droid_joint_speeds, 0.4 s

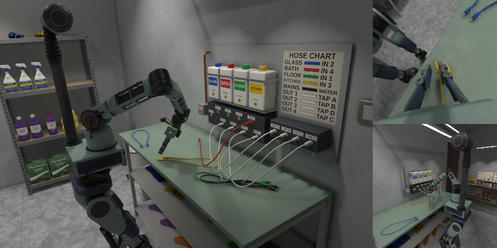R joints 47 62 57 112 -33 55 -109, 381 74 77, -36 36 -86, 71 71 0, 23. Torso joints 399. Base. Camera -203 -1215 700, 48 82 -32, 85 -53 -6

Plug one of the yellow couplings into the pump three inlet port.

[-0.11, 0.10, -0.12, 0.01, -0.10, -0.15, 0.04, 0.84, 0.000, 0.000, 0.000, 0.000]
